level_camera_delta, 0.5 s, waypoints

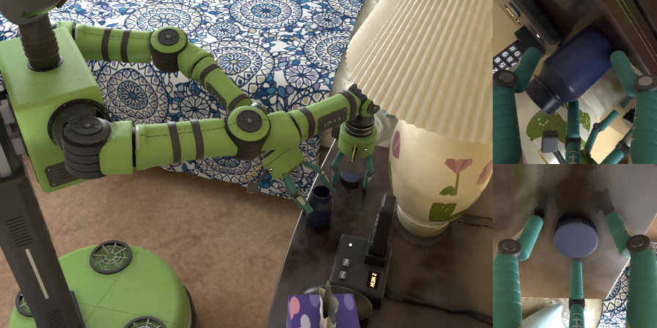R 251 954 994, 0 100 -1, -96 0 -28, 72. L 150 920 873, 60 58 -55, -42 82 39, 78. Camera 969, 0 68 74, 100 0 0

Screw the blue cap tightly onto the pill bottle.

R500500500500500500464 L500499500500500500475
